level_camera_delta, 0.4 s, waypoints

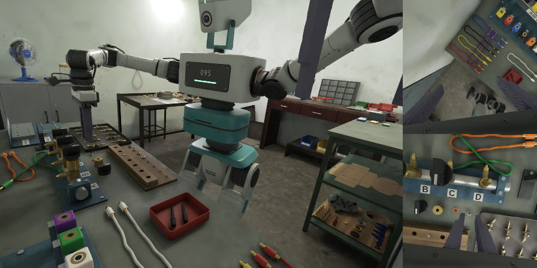R -389 276 702, 0 100 0, -66 0 75, 24. L 207 20 278, 0 100 0, -100 0 0, 128. Base. Camera 1195, 2 32 95, 100 -8 0

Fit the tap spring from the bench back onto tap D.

R504560501500500499500 L500500500
